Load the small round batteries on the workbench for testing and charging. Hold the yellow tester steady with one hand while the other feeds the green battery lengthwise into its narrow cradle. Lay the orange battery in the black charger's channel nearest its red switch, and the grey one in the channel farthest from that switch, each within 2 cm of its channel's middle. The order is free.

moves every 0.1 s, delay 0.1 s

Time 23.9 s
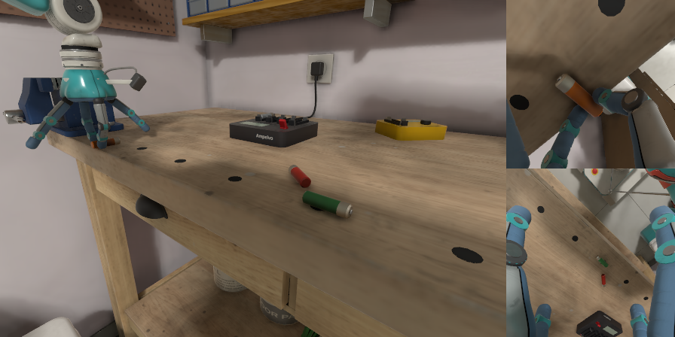C519 R533463276499600500424499565126t500427623i572500623m500572623r428500623e589423231 L430526374500600500577500436011t500512623i596500609m500487623r404500608e390448320 E541520

Li495500504
Lt500494497i495500504r505500504
L499498500i495500504m500508496r505500504
L499494500i495500504r505500504
L500489500i494500504r506500504
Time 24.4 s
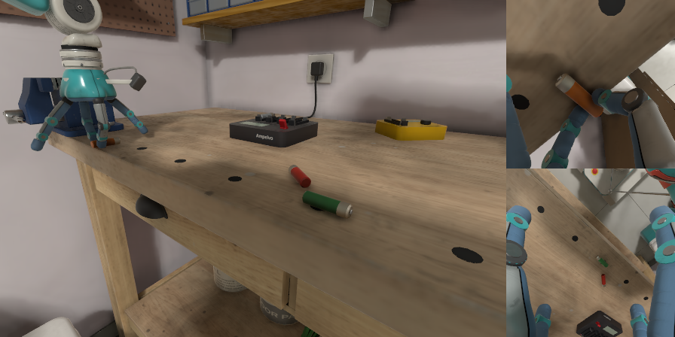C519 R533463276499600500424499565126t500427623i572500623m500572623r428500623e589423231 L430526374500600500577500436010t500511623i589500614m500488623r411500614e390447319 E541520

L500478500i494500504r506500504
L501469500i494500504r506500504
L508463502i494500503r506500503
L518463504
L533475507
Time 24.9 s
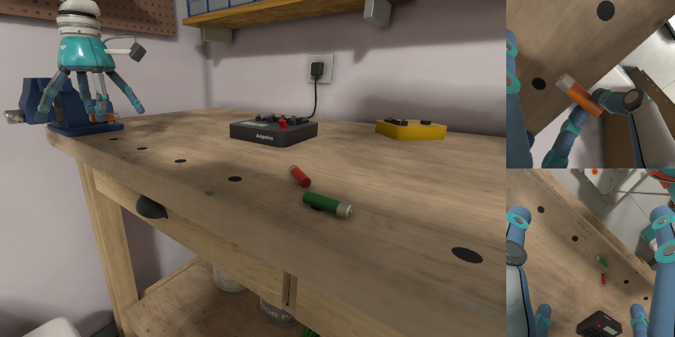C519 R533463276499600500424499565126t500427623i572500623m500572623r428500623e589423231 L434510375500600500577500436010t500511623i580500619m500488623r420500619e390446318 E541520

L547489509
L553497511
L554499511e531530537
L554499510e536527534
L555498510501500500500e541524531
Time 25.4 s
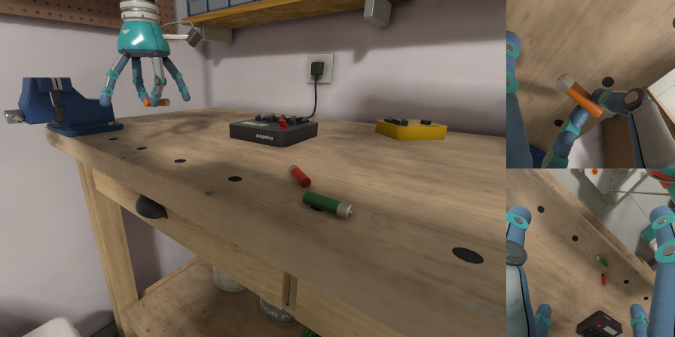C519 R533463276499600500424499565126t500427623i572500623m500572623r428500623e589423231 L458508380500600500577500436010t500511623i580500619m500488623r420500620e400459333 E541520

L554500510e546520528
L554499511
L554499510
L554499510
L553499510
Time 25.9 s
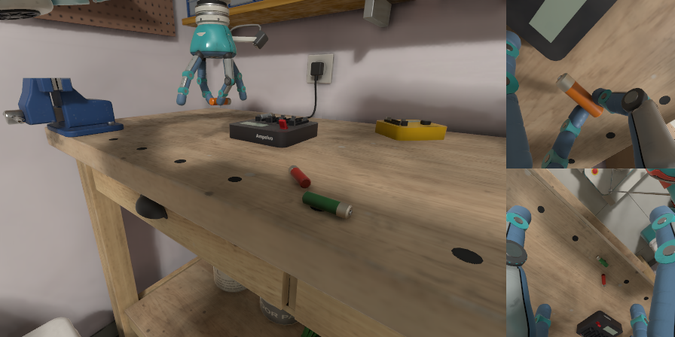C519 R533463276499600500424499565126t500427623i572500623m500572623r428500623e589424231 L490508386500600499577500436010t500511623i580500619m500488623r420500620e430470349 E541520

L553499511501500500500
L553499511
L553500510
L548503509
L540506508
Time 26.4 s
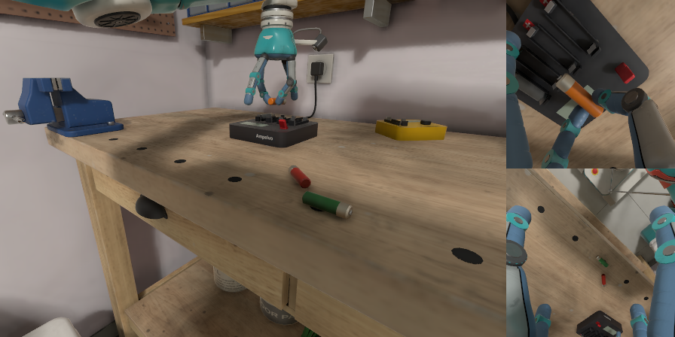C519 R533463276499600500424499565126t500427623i572500623m500572623r428500623e589424231 L518509392499600499577500436010t500511623i580500619m500488623r420500620e463470349 E541520

L524510505
L509511502
L500507500
R499498499
hold
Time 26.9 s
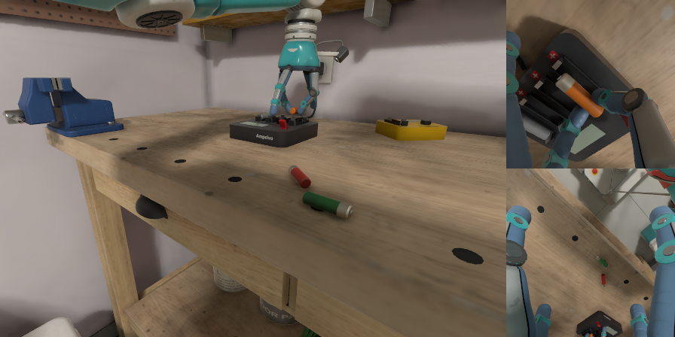C519 R533463276499600500424499565126t500427623i572500623m500572623r428500623e589423231 L525514394499600500577500436010t500511623i580500619m500488623r420500620e471471346 E541520

hold
L499502500500498500500
L499504499500496500500
L499505499
L499504500
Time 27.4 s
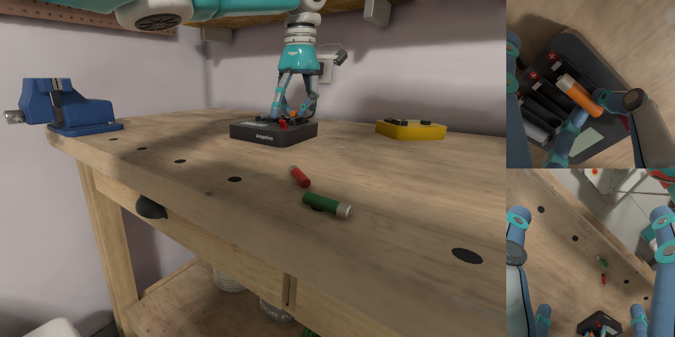C519 R533463276499600500424499565126t500427623i572500623m500572623r428500623e589423231 L525515394499600500579500439010t500511623i580500619m500488623r420500620e471472347 E541520

L500503500
L501503500500499500500
L501502501
L501501502
L501502502
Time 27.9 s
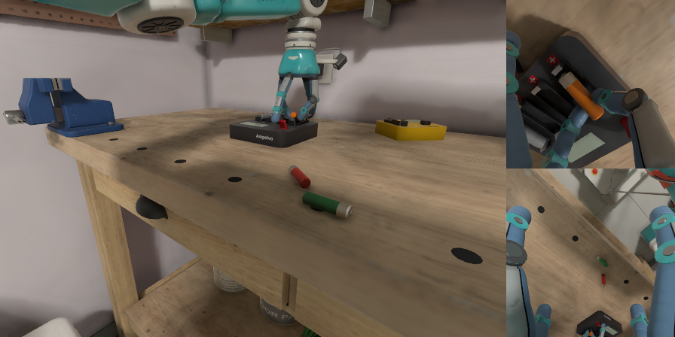C519 R533463276499600500424499565126t500427623i572500623m500572623r428500623e589423231 L525517394500600500580500440009t500511623i580500619m500488623r420500620e472473346 E541520

L501503501
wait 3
Lt500496498m500506497
Lt500499499m500502499
Lt500501500m500499500
Lt500502500m500498500
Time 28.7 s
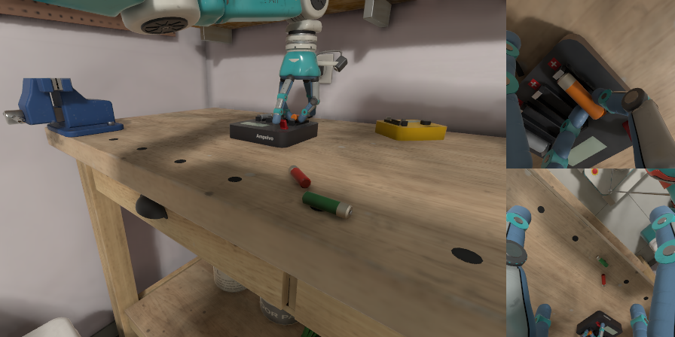C519 R533463276499600500424499565126t500427623i572500623m500572623r428500623e589423231 L526518395499600500580500440010t500511623i580500619m500488623r420500620e473473346 E541520

L499499499t500503500m500497500
hold
Lt500502500i502500499r498500499
Li508500495r492500495
Lt500501500i512500492m500499500r490500494
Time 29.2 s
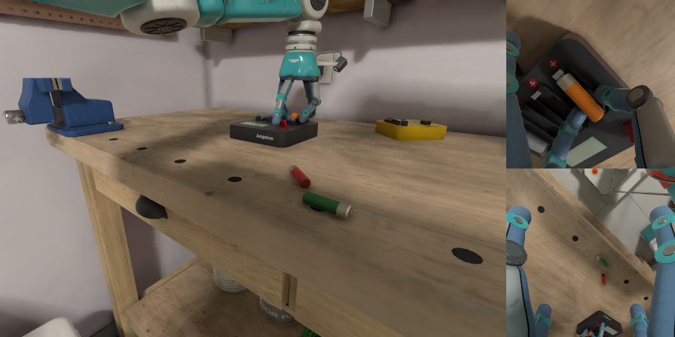C519 R533463276499600500424499565126t500427623i572500623m500572623r428500623e589423231 L526518395499600500580500440016t500515623i580500619m500485623r420500619e473473346 E541520

L499495500i512500492r490500494
L499491500i509500494r493500495
L500489500i506500496r493500495
L500491500r495500496
L499494499i502500499r496500497
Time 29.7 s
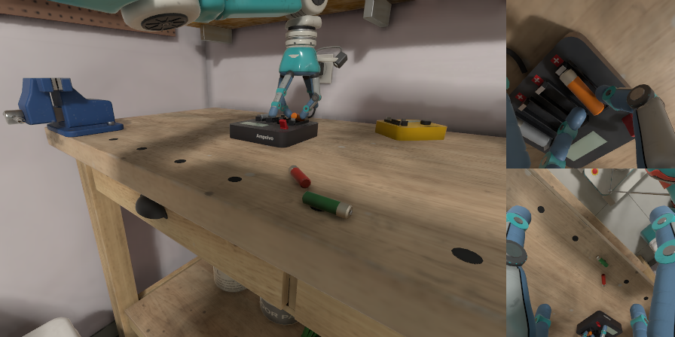C519 R533463275499600500424499565126t500427623i572500623m500572623r428500623e589423231 L526515395500600500580500440018t500516623i595500609m500484623r406500611e474471346 E541520

L499497499
Lr499500499
Li501500499
Lt500497500m500503500
Lt500496500m500504500
Lt500496500
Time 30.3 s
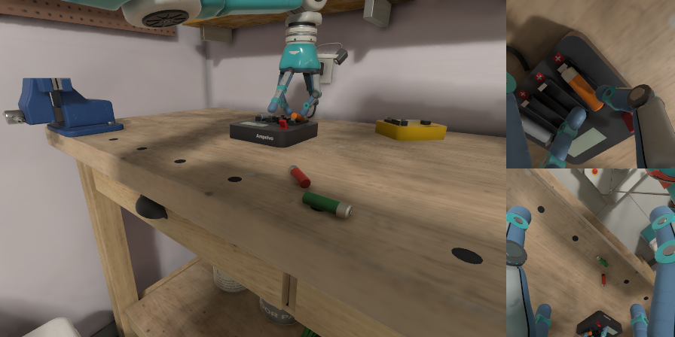C519 R533463276499600500424499565126t500427623i572500623m500572623r428500623e589423231 L526514395499600500580500440016t500514623i595500610m500485623r405500610e474471346 E541520

Lt500496500m500504500
Lt500496500m500504500
Lt500496500m500504500
Lt500496500m500505500
Lt500496500m500505500
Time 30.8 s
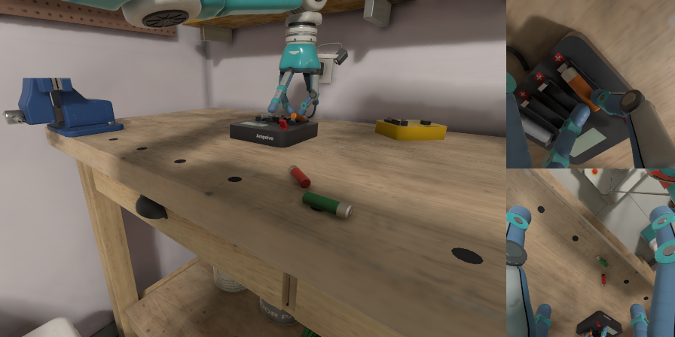C519 R533463276499600500424499565126t500427623i572500623m500572623r428500623e589423231 L526514395499600500580500440005t500509623i595500610m500490623r405500610e474471346 E541520

Lt500499499m500502499
Lt500496497i500500499m500508495r500500499
Lt500494497i499500501m500510495r501500501
L500501499i498500502r502500502
L499503499m500508496r502500501
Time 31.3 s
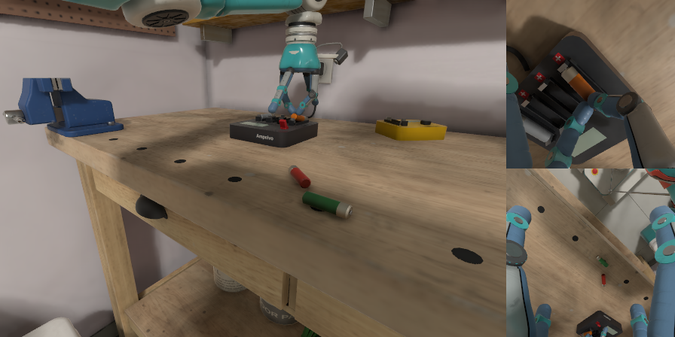C519 R533463275499600500424499565126t500427623i572500623m500572623r428500623e589423231 L526514395499600500580500440000t500506622i593500612m500494622r407500611e474471346 E541520

L499505500i499500501
L499505500
L499507500r503500502
L499508500
Lr502500502
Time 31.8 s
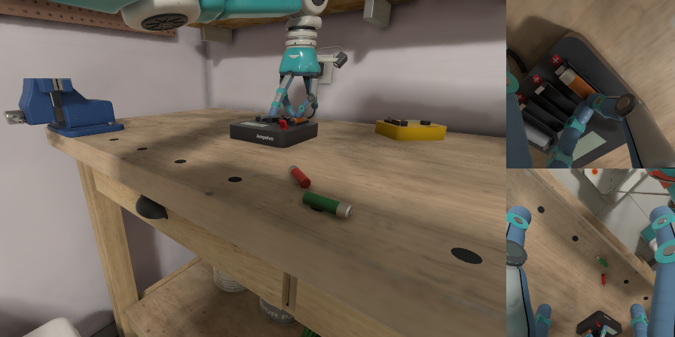C519 R533463276499600500424499565126t500427623i572500623m500572623r428500623e589424231 L526516395500600500580500440000t500505622i592500612m500495622r409500613e473472346 E541520

hold
Li501500499r499500500
hold
L500504500r499500499
L500499500r497500498
L500494501500501500500
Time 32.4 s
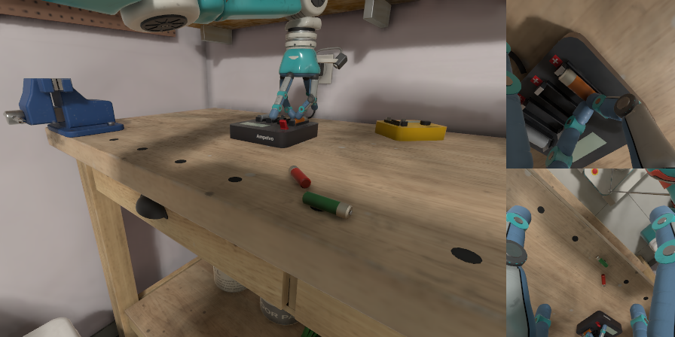C519 R533463276499600500424499565126t500427623i572500623m500572623r428500623e589424231 L526516395500600500580500440000t500504622i591500613m500494622r410500614e473472346 E541520

L502492503502507499500
L503493504503514498500t500495497m500508495
L504496506503517498500t500494497i501500499m500509495r499500499
L505498507503517498500t500493496m500510494
L504501505503513498500i501500499m500512493
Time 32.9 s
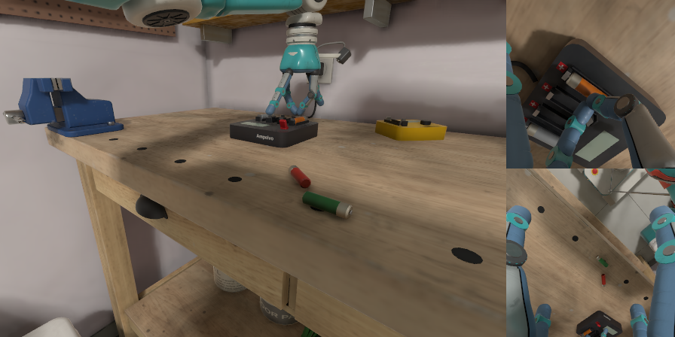C519 R533463276499600500424499565126t500427623i572500623m500572623r428500623e589423231 L527515397502600503566501425000t500504622i590500614m500495622r409500613e475471345 E541520

L502504502502508499500t500492495m500513492r499500499
L500506500t500491494i502500499m500514491r499500499
L500506499t500493496i499500500m500511494r501500501
Lt500500499i498500501m500502499r502500501
L499505500t500501500i498500501r499500500
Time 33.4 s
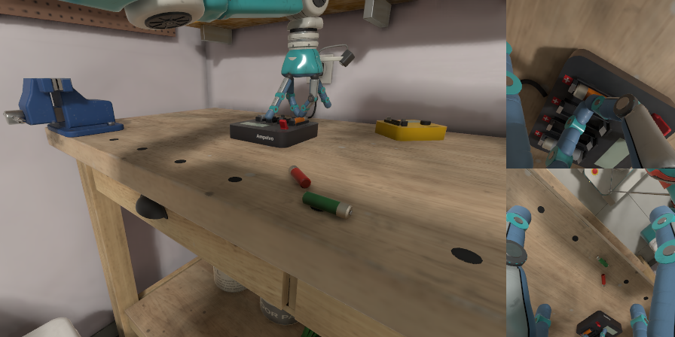C519 R533463275499600500424499565126t500427623i572500623m500572623r428500623e589423231 L529516398504600506558502419000t500503621i588500615m500495622r412500616e475472345 E541520

Lt500493495i497500502m500515490r498500498
Lt500489493i497500502m500520486r499500499
Lt500488492i496500502m500521484 E498500
Lt500487492i497500502m500522484 E482501
Lt500486491i497500502m500523483 E453504
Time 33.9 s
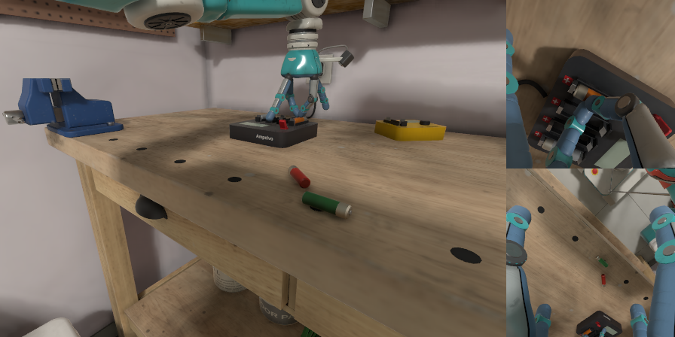C519 R533463276499600500424499565126t500427623i572500623m500572623r428500623e589424231 L528516399504600506558502419000t500503620i583500618m500495621r415500618e475472345 E540520

Li497500502m500524482r497500498 E419507
Lt500485490m500525481 E393509
Lt500484489m500526480r498500498 E381509
Lt500485488i498500501m500526478 E389509
E414507
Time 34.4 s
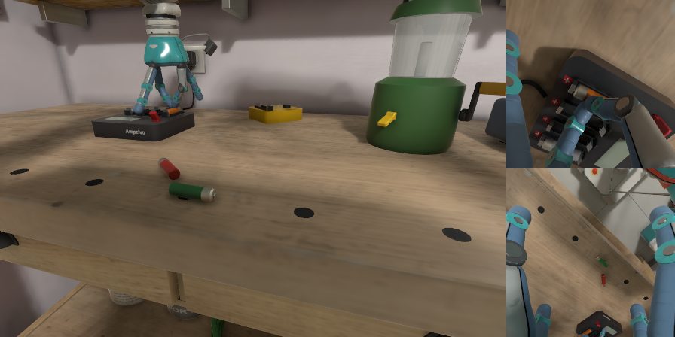C522 R511463280499600500404499529126t500427623i572500623m500572623r428500623e580424263 L457516391502600507586502450000t500502620i581500620m500495622r416500618e430472321 E510522

Lt500485487i498500501m500527477r499500499 E449504
Lt500485486i498500501m500527475
Li497500501
Lt500485486m500525476r497500498
Lt500486487i497500501m500524477
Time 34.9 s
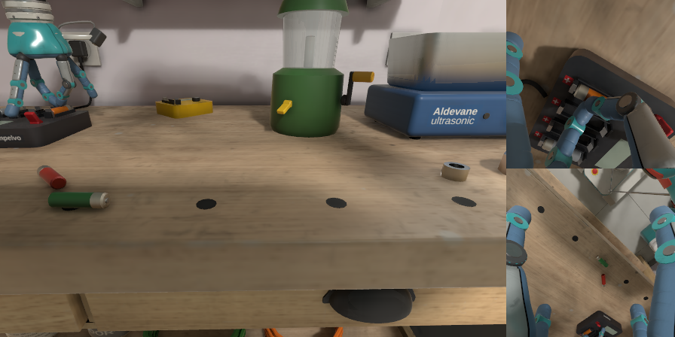C523 R494467280499600499400499500126t500427623i572500623m500572623r428500623e565427283 L410520370499600507597502477000t500502619i577500621m500496620r419500620e405476295 E500523

Lt500487488
Lt500488488m500523479
L500500499t500491491i501500500m500520482r496500498
L501495499t500512505i507500497m500496502r494500496
L502488499t500553511i512500494m500451512r489500492
L504480499502501499500t500568506i514500491m500433506r492500494
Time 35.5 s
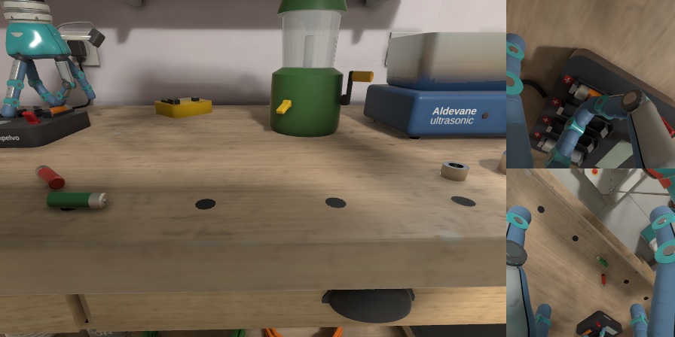C523 R494467280499600499400499500126t500427623i572500623m500572623r428500623e565427283 L410520370499600507597502477000t500505618i578500621m500496618r416500618e405475295 E500523

L508475498504502498500t500557500i511500492m500438500
L516476498507503497500t500532493m500461491r495500496
L522480498508504496500t500511496i505500496m500482494r495500496
L519486498507503497500m500493497
L512491498505502498500t500499500i504500497m500498500
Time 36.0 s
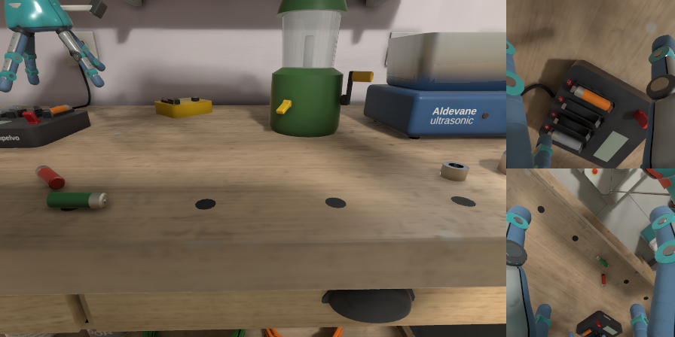C523 R494467280499600499400499500126t500427623i572500623m500572623r428500623e565427283 L418509370504599517596500472126t500576623i590500614m500425623r405500610e398472292 E500523

Li503500497
Li503500497m500501500
L500498499t500499500i503500497
L500498499
Lt500500499i502500498m500496498r501500501
Lt500499499i493500505m500497498r510500508
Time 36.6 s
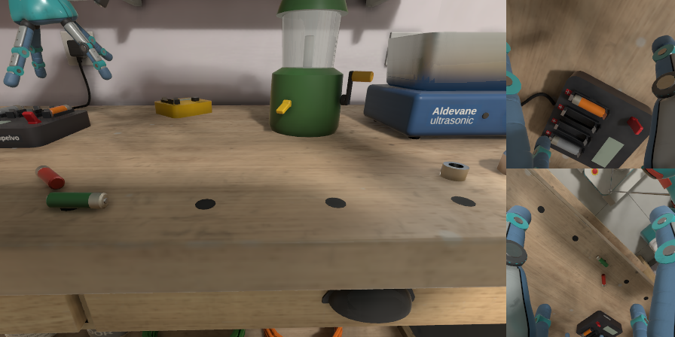C523 R494467280499600499400499500126t500427623i572500623m500572623r428500623e565427283 L420508370506598520596500471126t500574623i592500612m500426623r405500609e397472291 E500523

Lt500498499i492500506r509500507
Lt500495500r512500508
Lt500494501m500502500r512500508
Lt500494501i498500501r512500507
Lm500503501r513500506
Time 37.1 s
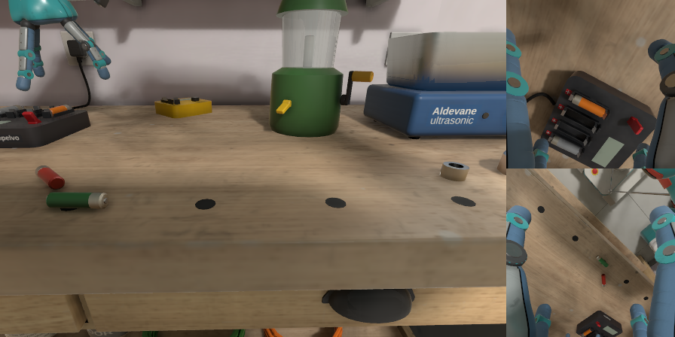C523 R494467280499600499400499500126t500427623i572500623m500572623r428500623e565427283 L420508370506598520596500471126t500569623i584500618m500425622r421500621e397472291 E500523

Li498500501m500504501r513500506
Lt500498500i496500502m500504501r514500505
Li495500502r514500504
Lm500504501r514500504
Li496500502m500504500r514500503
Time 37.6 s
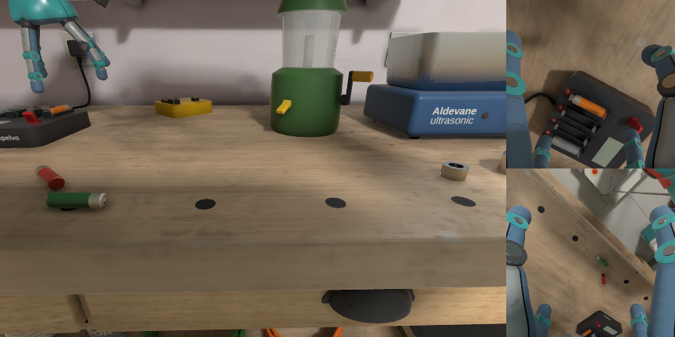C523 R494467280499600499400499500126t500427623i572500623m500572623r428500623e565427283 L420508370506598520596500471121t500564623i578500621m500430623r440500629e397472291 E500523

Lt500501500i496500502r514500502
L501498501501500499500t500502500m500502500r514500502
L504498505504501498500i497500501r514500501
L509499511509502496500r514500500
L514499519515503493500r514500499
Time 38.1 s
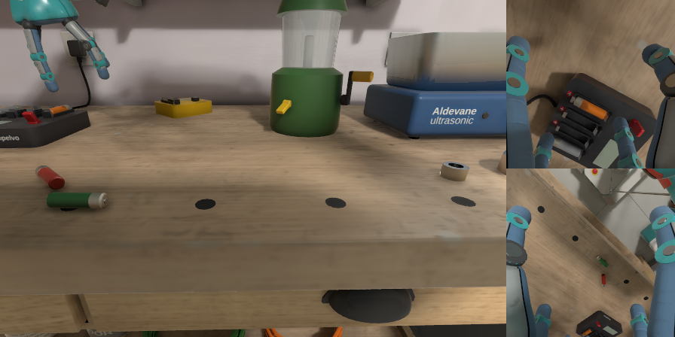C523 R494467280499600499400499500126t500427623i572500623m500572623r428500623e565427283 L421508372508597523595499470119t500566623i573500623m500433623r459500632e397473291 E500523

L518500524519504491500r514500499
L520500527521505490500r514500498
L521500529522505490500r514500497
L522500529522504491500r514500497
L522500529522504491500r513500496
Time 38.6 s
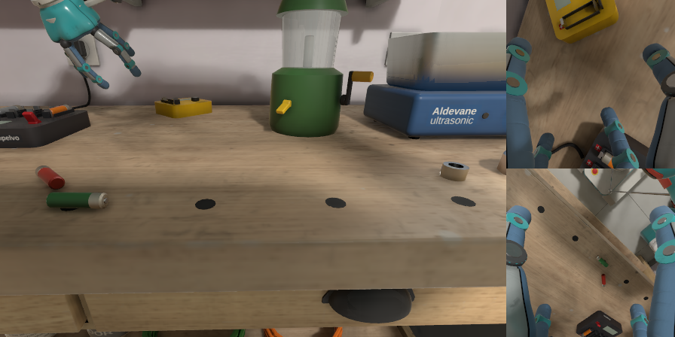C523 R494467280499600499400499500126t500427623i572500623m500572623r428500623e565427283 L431508387525580555592497462119t500566623i572500623m500433623r480500629e395481290 E500523

L522500530523504491500r513500495
L520503528522503491500r513500495
L517509524519502493500t500501500r513500494
L513513518515502495500r512500493
L507513510509501497500t500501500r511500493
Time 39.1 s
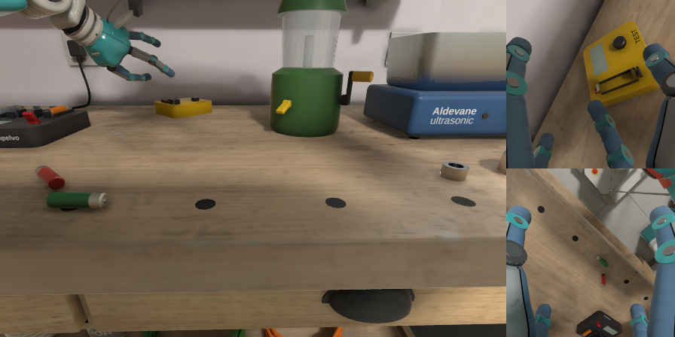C523 R494467280499600499400499500126t500427623i572500623m500572623r428500623e565427283 L442511402539550577590499456120t500567623i572500623m500433623r498500623e402493292 E500523

L503511503t500501500r509500494
Lt500501500r507500494
Lt500501500
L500499499t500501500r503500496
Lr503500496
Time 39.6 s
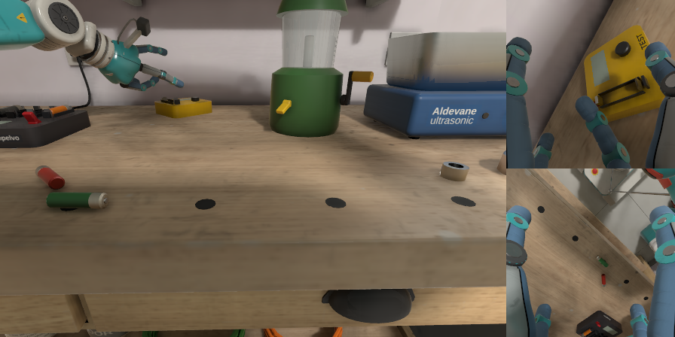C523 R494467280499600499400499500126t500427623i572500623m500572623r428500623e565427283 L443515404540546580589500455121t500568623i572500623m500433623r510500614e403495292 E500523

Lr497500500
Lr502500496
Lr503500496
Lr504500494
Lr504500495
Lr503500495
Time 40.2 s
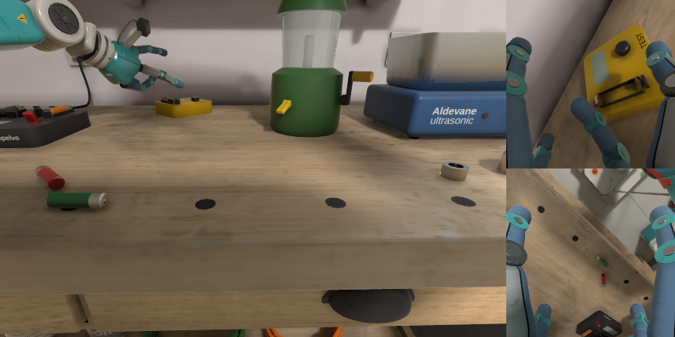C523 R494467280499600499400499500126t500427623i572500623m500572623r428500623e565427283 L443515404540546579589500455122t500569623i572500623m500433623r514500607e403495292 E500523

Lr502500495
hold
Lr501500496
Lr501500496
Lr501500496
Lr501500496
Lr501500496
Lr500500497
Lr501500496
Lr501500496
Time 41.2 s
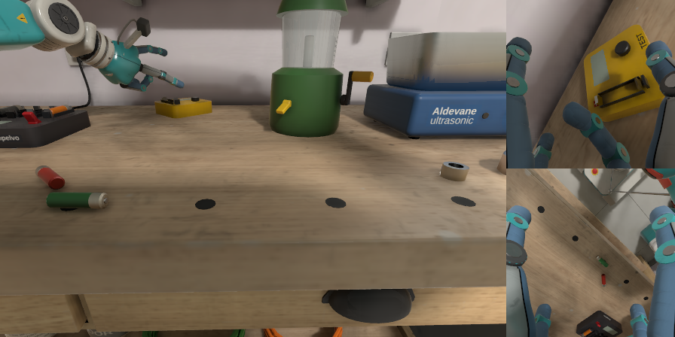C523 R494467280499600499400499500126t500427623i572500623m500572623r428500623e565427283 L443515404540546580589500455122t500569623i572500623m500433623r518500593e403495292 E500523

Lr501500496
Lr500500496
Lr500500496
Lr500500496
Lr500500496
Lr500500496
Lr500500496
Lr499500496
Lr499500496
Lr499500496
L501500499500501500500
L504504500500502500500
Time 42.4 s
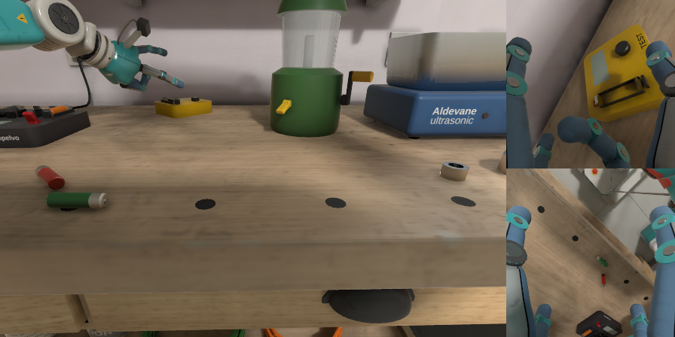C523 R494467280499600499400499500126t500427623i572500623m500572623r428500623e565427283 L443515404540546579589500455122t500569623i572500623m500433623r517500580e403495292 E500523

L507510501499504501500r500500499
L509516502498505501500
L510518503498505501500
L508517502499503501500
L506513502500502501500
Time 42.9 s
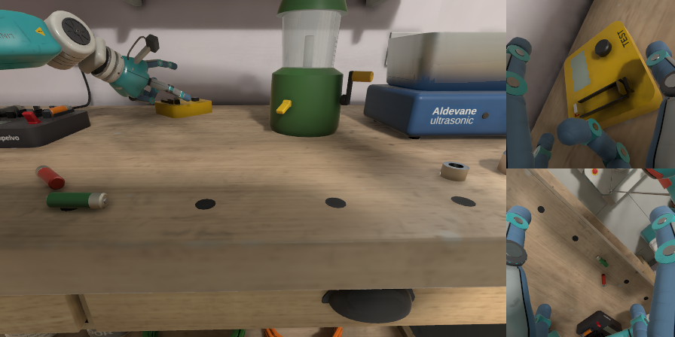C523 R494467280499600499400499500126t500427623i572500623m500572623r428500623e565427283 L448524406545548575585500448122t500569623i572500623m500433623r517500579e411497294 E500523

L503511502
L502508501
L501503500
hold
hold
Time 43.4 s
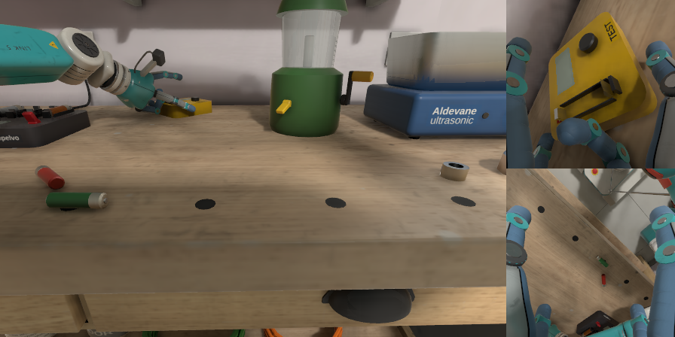C523 R494467280499600499400499500126t500427623i572500623m500572623r428500623e565427283 L449528406546549574585500447122t500569623i572500623m500433623r517500579e415498295 E500523

hold
Lt500489501m500507501
Lm500515503
Lt500489500m500515502
Lt500492499m500514501
Lt500492498m500510500
Lt500488498m500515501
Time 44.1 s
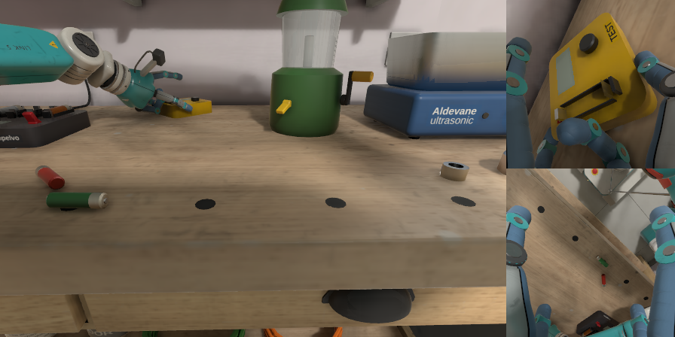C523 R494467280499600499400499500126t500427623i572500623m500572623r428500623e565427283 L449528407546549574585500447098t500558623i572500623m500446625r517500579e415498295 E500523

Lt500485498m500515500
Lt500483499
Lt500482501
Lt500484502
L500498499t500488504
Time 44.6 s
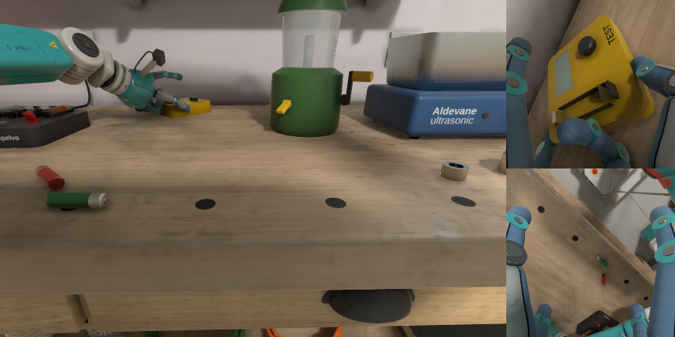C523 R494467280499600499400499500126t500427623i572500623m500572623r428500623e565427283 L449528407546549574585501447097t500553623i572500623m500443624r517500579e415498295 E500523

hold
Rt500503500i500500499m500500499r500500499
Ri491500503r509500503
Rt500504499i485500504m500499499r515500504
Rt500504500i485500504m500497500r515500504 L501499499500500500500
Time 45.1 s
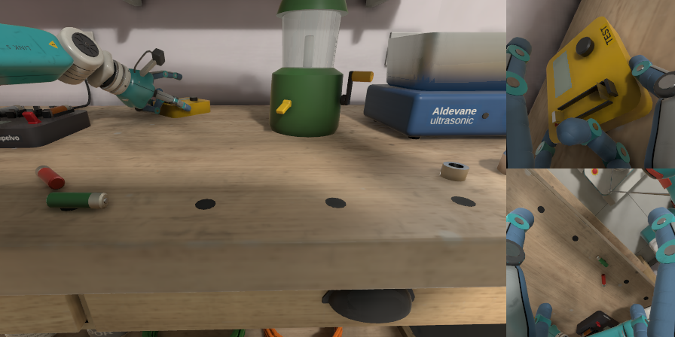C523 R494467280499600499400499500126t500430623i569500624m500572623r431500624e565427283 L449528407546548574585500447097t500553625i572500623m500443624r517500579e415498295 E500523

Ri485500503m500496500r515500503
Ri485500502m500495501r515500502
Ri486500501r515500501
Ri489500500r515500500
Ri492500500r515500500
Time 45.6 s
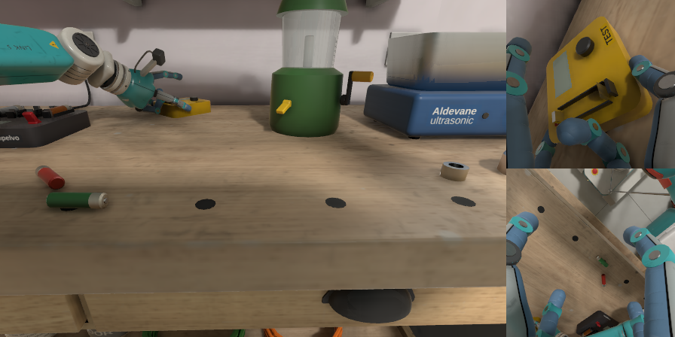C523 R494467280499600499400499500119t500434623i545500628m500566623r456500628e565427283 L449528407546548574585500447097t500553625i572500623m500443624r517500579e416498295 E500523

Ri493500499r515500499
Ri494500499r515500498
Rr515500497
Rt500499500i496500498r514500496
Ri496500499r514500496
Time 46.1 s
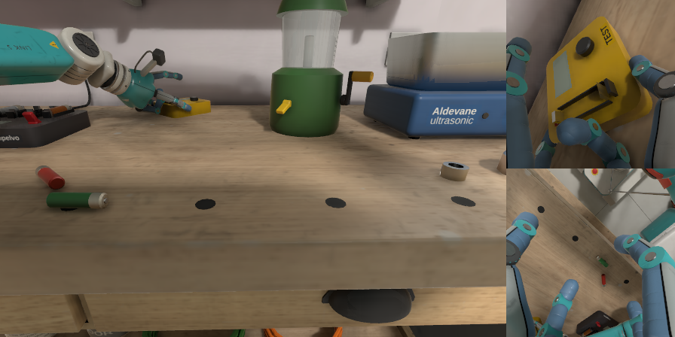C523 R494467280499600499400499500119t500434623i537500627m500566623r477500626e565427283 L449528407546548574585500447097t500553625i572500623m500443624r517500579e416498295 E500523

Rt500498500i496500498r514500495
R500498498i496500498r513500494
Rr513500494
Ri497500498r512500493
Rr512500492
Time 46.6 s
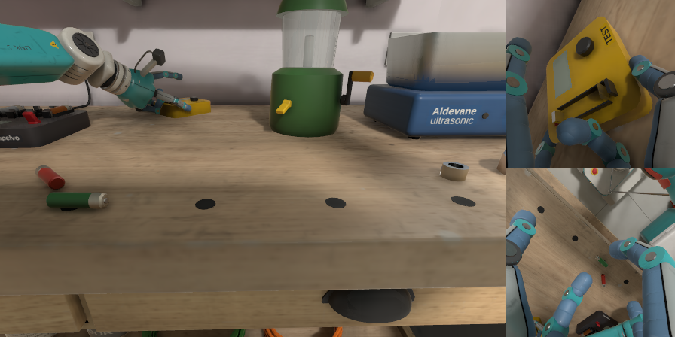C523 R494467280499600499400499500121t500432623i531500624m500566623r496500618e565427283 L449528407546548574585500447097t500553625i572500623m500443624r517500579e416498295 E500523

Rr511500492
Rr511500491
R501500501500503501500r510500491 L500498498
R503504505500507503500r509500490 L501499496500501500500
R504507510500512506500r508500490 L502499492500503501500
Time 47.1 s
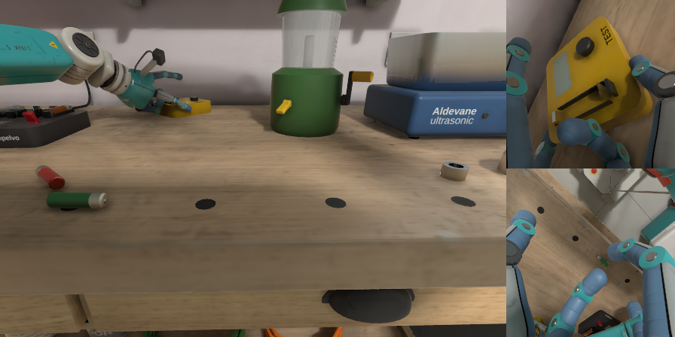C523 R494467280498600499400498503121t500431623i530500623m500566623r510500606e566427283 L449528406546549574585500447097t500553625i572500623m500443624r517500579e415498295 E500523

R506509513500515507500r506500491 L503499487500505501500
R506511514500516508500r504500493 L505498482500507500500
R506511514500517508500r502500494 L506498477500509500500
R506511514499517508500r501500495 L507498472500511500500
R506511513498516508500r501500495 L508498468500513500500e478514487
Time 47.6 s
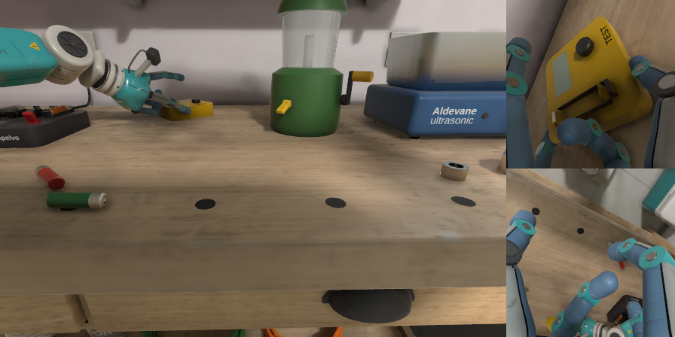C523 R497474289483599501407484534121t500432623i530500623m500566623r518500594e578432286 L452528396556549567577500436097t500553625i572500623m500443624r517500579e404503290 E500523

R506511513497516508500r501500495e520507501 L509498466500514500500
R506511514497516508500r501500495 L510498465500514500500
R506510514497516508500r500500495 L510498465500514500500
R506511514497516508500r500500496 L509498465500514500500
R506511514496516509500r500500496 L507498465500515500500
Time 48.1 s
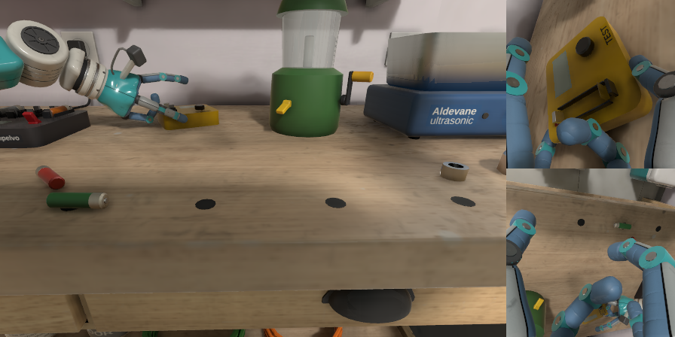C523 R500480297469595503425474561121t500432623i530500623m500566623r518500587e588437286 L458528377571549550558500419097t500553625i572500623m500443624r517500579e394509283 E500523

R506511514495516509500r499500496 L504498465500515500500
R506511513495515508500r499500496 L502498465500514500500
R505511513495515508500r499500496 L500498464500514500500
R505511513494515509500r499500496 L500498464501515500500
R506511514494515509500 L500498465501515500500
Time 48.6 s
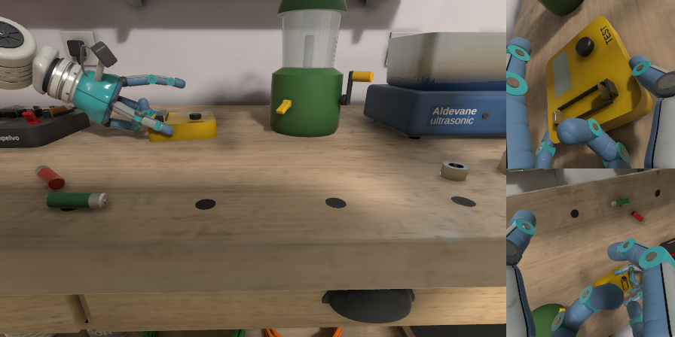C523 R502486304457590504447471580121t500432623i530500623m500566623r518500581e595442287 L459528360581550532537500407097t500553625i572500623m500443624r517500579e388511278 E500523

R506511514494515508500e514510498 L500498467500514500500
R506511514493514508500e514510498 L500498470500512499500
R506511513492514509500 L500498474500510499500
R506511514492514509500 L500498479500509500500
R506511514492513509500 L500499485500507500500
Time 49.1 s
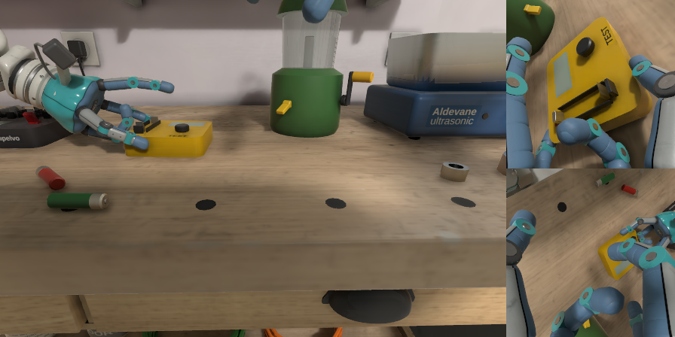C523 R505493313443582506478478595121t500432623i530500623m500566623r517500579e604450286 L460528343586549512513500401097t500553625i572500623m500443624r517500579e382513272 E500523

R506511514491513509500 L500498491500504500500
R506511513491513509500 L500498494
R506511513491513509500 L500498497500501500500
R505510513491512508500
R504509511491510507500
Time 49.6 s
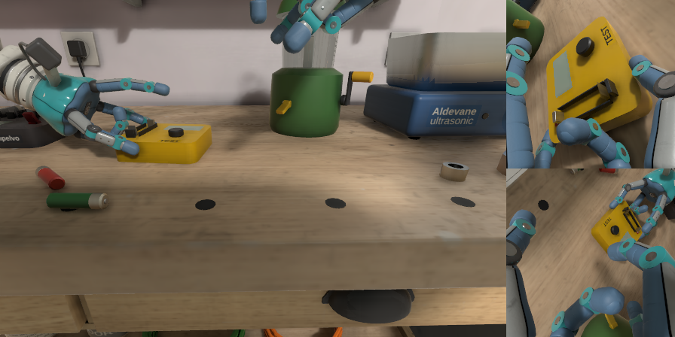C523 R508500321432573507504494600121t500432623i530500623m500566623r517500579e610459286 L459528340587549508509500400097t500553625i572500623m500443624r517500579e382513271 E500523

R503506507494507505500
R501502503498503503500
hold
R500499499500500500500
R500498498
hold
